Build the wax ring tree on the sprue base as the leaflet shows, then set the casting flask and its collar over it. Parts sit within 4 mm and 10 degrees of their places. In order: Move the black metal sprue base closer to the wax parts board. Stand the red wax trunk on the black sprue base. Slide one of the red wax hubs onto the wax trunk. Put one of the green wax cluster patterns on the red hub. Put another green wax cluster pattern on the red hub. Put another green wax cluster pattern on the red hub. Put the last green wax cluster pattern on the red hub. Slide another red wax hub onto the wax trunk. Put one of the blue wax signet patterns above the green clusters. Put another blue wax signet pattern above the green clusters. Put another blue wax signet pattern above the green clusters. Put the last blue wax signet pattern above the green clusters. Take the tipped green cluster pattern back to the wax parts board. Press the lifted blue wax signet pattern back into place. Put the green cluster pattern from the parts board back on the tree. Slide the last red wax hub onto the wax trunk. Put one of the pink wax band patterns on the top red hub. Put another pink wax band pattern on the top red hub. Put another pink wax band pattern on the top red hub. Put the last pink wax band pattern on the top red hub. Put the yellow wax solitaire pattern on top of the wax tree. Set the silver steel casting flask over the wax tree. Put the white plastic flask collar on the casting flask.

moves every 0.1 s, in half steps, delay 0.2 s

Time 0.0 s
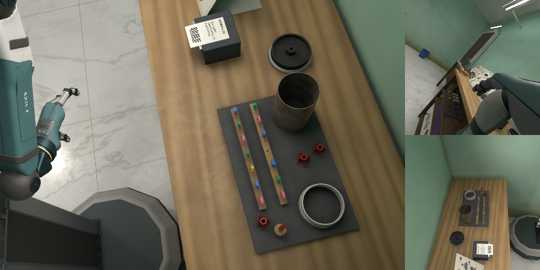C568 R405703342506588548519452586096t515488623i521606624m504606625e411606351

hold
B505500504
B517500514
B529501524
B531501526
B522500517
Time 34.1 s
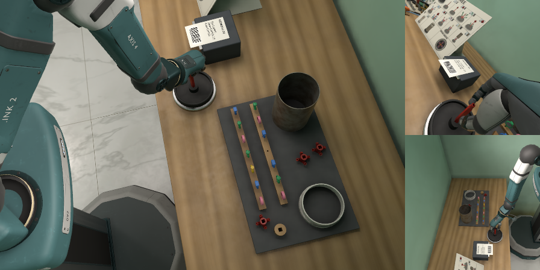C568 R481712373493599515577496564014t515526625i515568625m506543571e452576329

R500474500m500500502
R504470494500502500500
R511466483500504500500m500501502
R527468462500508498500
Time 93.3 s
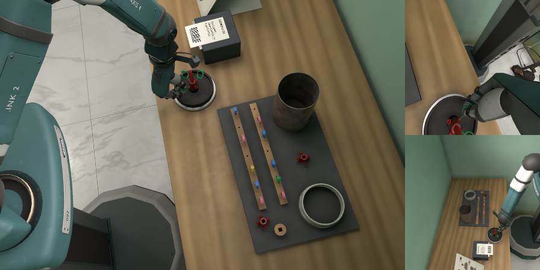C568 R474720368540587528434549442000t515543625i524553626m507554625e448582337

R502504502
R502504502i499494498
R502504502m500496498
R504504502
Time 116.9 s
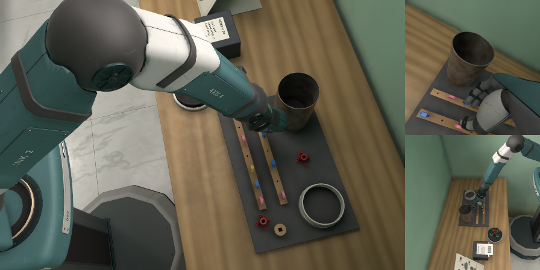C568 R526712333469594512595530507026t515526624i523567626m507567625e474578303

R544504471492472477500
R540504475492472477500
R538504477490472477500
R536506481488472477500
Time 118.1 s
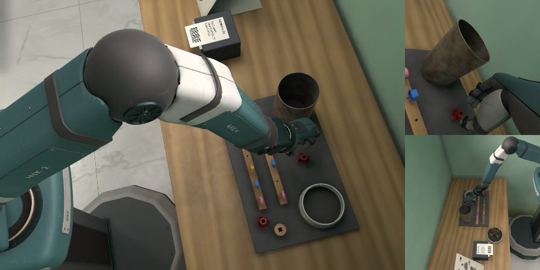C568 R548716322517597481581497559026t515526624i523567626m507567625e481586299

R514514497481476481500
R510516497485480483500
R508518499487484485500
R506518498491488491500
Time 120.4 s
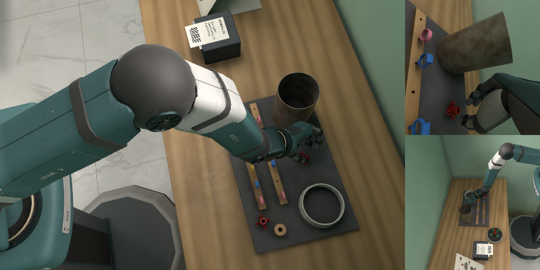C568 R553723320540587472564495577025t515529624i521563626m504574625e484595300

R500528500
R500516500500502502500
R500504500502504506500
R500500500505508510500
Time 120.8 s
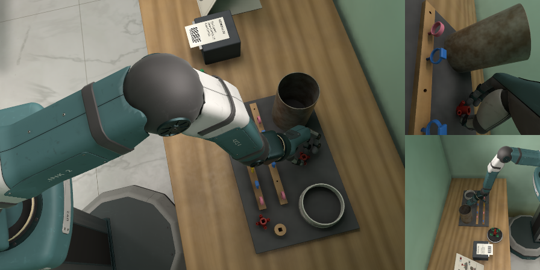C568 R553729320540587472564496577025t516529624i521563626m504574625e486600301

R502498500507512513500
R504498498507512513500
R504498498507510511500
R502500500506508506500
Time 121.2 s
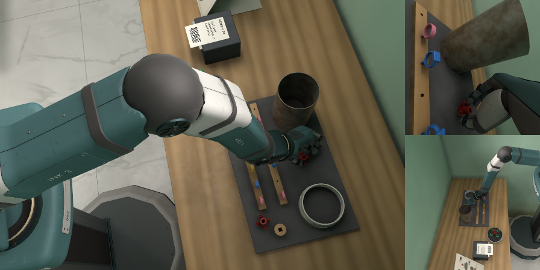C568 R553729320530592473570498572025t516529624i521563626m504574625e486599300

R500500500504504504500
R500500500
hold
R500498500500500500500
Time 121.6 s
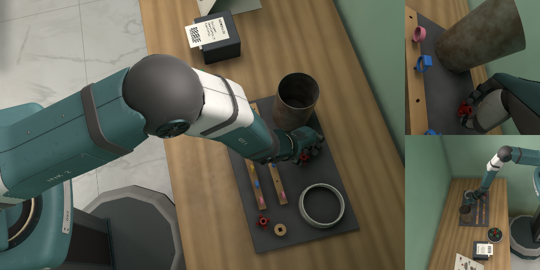C568 R553729320525593474573499569025t516529624i521563626m504574625e486599300

hold
R500500500
hold
Ri501497500
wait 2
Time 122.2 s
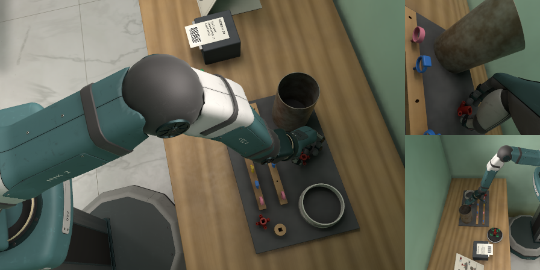C568 R553729320525593474573499569025t516529624i521563626m504574625e486599300

Ri500497500
hold
Ri500497500
Ri499497499
Ri499496499
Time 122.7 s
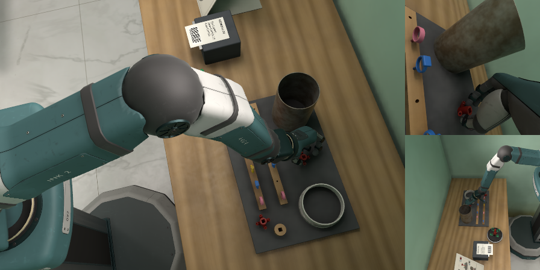C568 R553729320525593474573499569022t516529624i522559626m504574625e486599300

hold
Rt500500501
Rt500501501i500497500
Rt500502501
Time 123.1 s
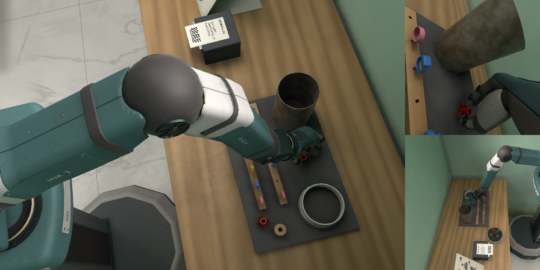C568 R553729320525593474573499569022t515528624i521557625m504574625e486599300

Rt500503500i501497499
Rt500504499i500494498
R500498500t500502499
R500492500
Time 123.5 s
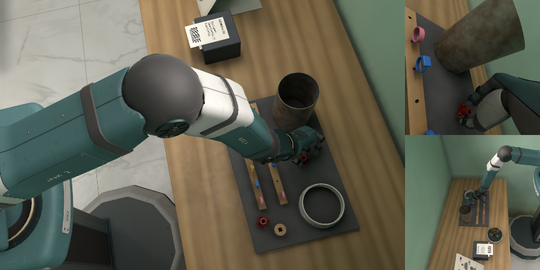C568 R553729320525593474573499569021t515528625i522555625m504574625e486599300

R500484500
R500480500
R500480500
R500484500
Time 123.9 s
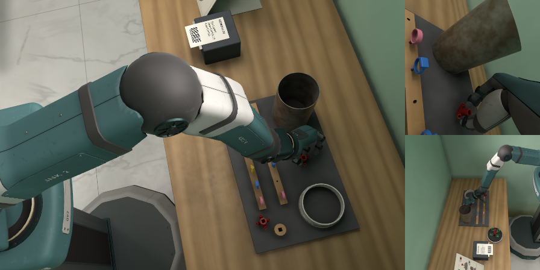C568 R553727320526593474573499569022t515527625i522554625m504574625e485597300

hold
hold
hold
R482494505500498500500
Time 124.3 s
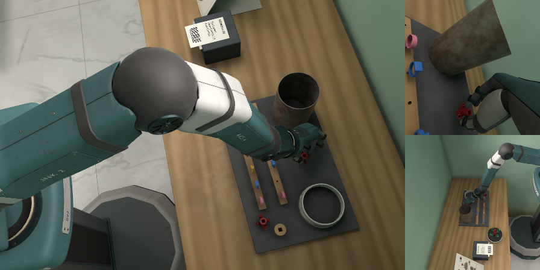C568 R553724320525593474573499569022t515527625i522554625m504574625e485595299

R459486511500496500500
R433476515498492500500
R414468520498486498500
R406462529496482496500
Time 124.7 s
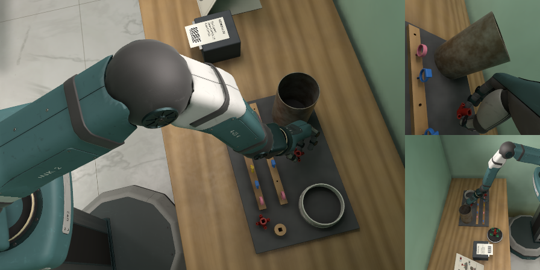C568 R545721322527593475570499571022t515527625i522554625m504574625e482590301

R407462541496478496500
R410466554496476496500
R415470564496472496500
R421472570494470496500
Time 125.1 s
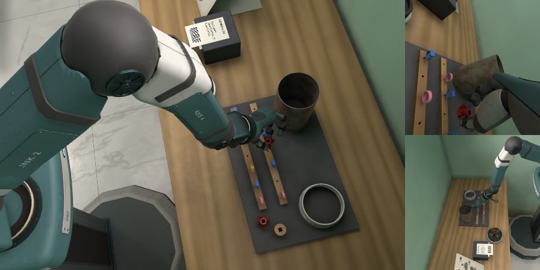C568 R523712332535591478556498583022t515527625i522554625m504574625e473579307

R422474577494468494500
R424476581496466494500
R426476581496466494500
R426476581496466494500
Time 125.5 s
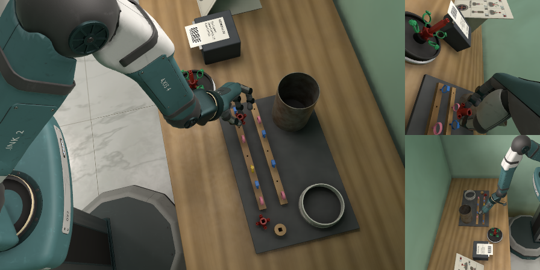C568 R509707346543589483537499593022t515527625i522554625m504574625e463573315

R426476583498468494500
R426474581499468492500
R428476577499468492500
R435480567498472494500
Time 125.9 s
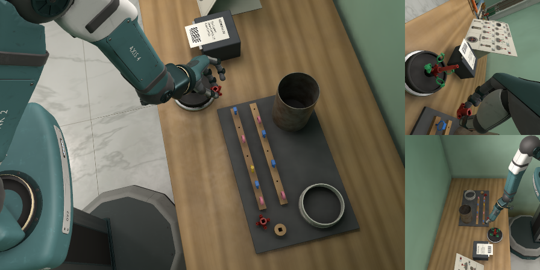C568 R492701365552585494511500599022t515527625i522554625m504574625e452569322

R446488556498478496500
R461498539500486498500
R476506522500492500500
R489506511500496500500
